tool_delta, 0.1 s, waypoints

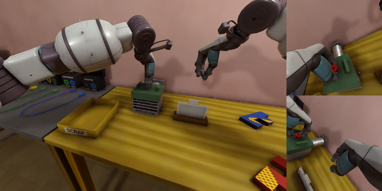R 273 145 506, -2 99 10, -18 -10 98, 14, tips 22 41 153, 30 75 154, 6 75 154. L 28 204 550, 0 100 0, -13 0 -99, 26, tips 21 -32 153, 30 -80 155, 6 -77 155. Base. Head 5 27. Camera 354, 0 45 89, 100 0 0

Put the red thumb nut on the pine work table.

R500500499500500500501t500500500i500500499m500501500 L501499501500500499484t501492499i500506499m500501499 B500500500 E504499
